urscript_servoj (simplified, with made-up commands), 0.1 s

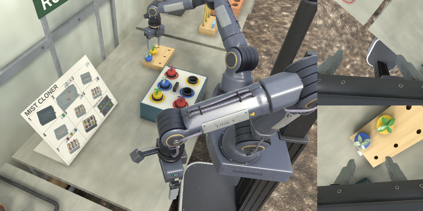R joints 57 48 43 69 -51 70 35, 487 -526 146, 0 1 -100, -71 -70 0, 62. L joints 4 -4 -19 106 -21 71 4, 320 400 326, 0 0 -100, 35 -94 0, 110. Torso joints 584. Base. Camera 312 792 1025, 7 -69 -72, -99 -13 3
right: servoj([0.9941, 0.8343, 0.7423, 1.1987, -0.8982, 1.2215, 0.6153])
right: rq_move(112)
left: servoj([0.0631, -0.0723, -0.3291, 1.8575, -0.3656, 1.2312, 0.0627])
left: rq_move(0)
set_torso([0.584])
set_base([0.000, 0.000, 0.0000])

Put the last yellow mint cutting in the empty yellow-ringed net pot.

right: servoj([0.9858, 0.9281, 0.7237, 0.9863, -0.9046, 1.2735, 0.4782])
left: servoj([0.0621, -0.0739, -0.3277, 1.8542, -0.3662, 1.2372, 0.0635])
set_torso([0.582])
set_base([0.000, 0.000, 0.0002])
